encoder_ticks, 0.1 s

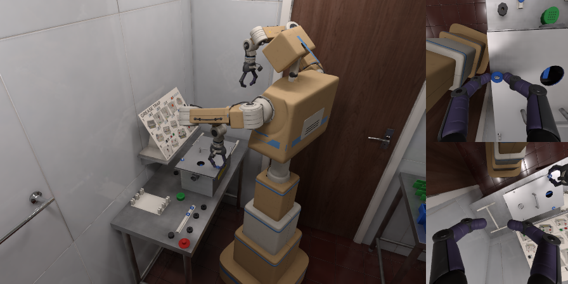R joints 135 9 -103 93 -83 44 86, 349 -118 578, 0 0 -100, 9 100 0, 33, tips 0 -25 130, 0 24 130. L joints 79 26 -114 114 -67 -20 18, 280 200 209, 0 0 -100, 93 38 0, 19, tips 0 18 146, 0 -18 147. Torso joints 724. Base. Camera -549 1086 1173, 58 -60 -55, -71 -70 0
3589,2154,880,3109,1098,2551,3032,33,0,-25,130,0,24,130,2949,2340,750,3340,1286,1816,2254,19,0,18,146,0,-18,147,724,0,0,2048

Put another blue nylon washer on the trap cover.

3589,2154,880,3109,1098,2551,3032,32,0,-25,130,0,24,130,2950,2340,750,3340,1286,1816,2255,5,0,17,146,0,-17,147,724,0,0,2048
